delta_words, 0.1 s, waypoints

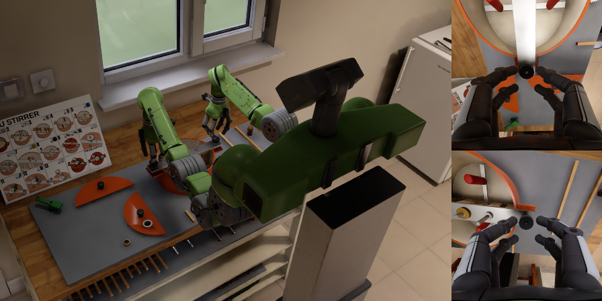R 44 1184 1478, 0 100 0, 73 0 68, 30, tips 18 -22 147, 18 23 147, -18 23 147, -18 -23 147. L -187 1185 1318, 0 100 0, 52 0 -86, 29, tips 19 23 147, 18 -23 146, -18 -22 147, -18 22 147. Base. Camera 1367, 4 65 76, 100 -7 0

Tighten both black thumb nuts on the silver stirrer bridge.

R right 0 cw 1 close 1i500500500m500501500r500500499 L right 1 cw 1 open 1t500500500i500500500m500499499r500500500 B499500500
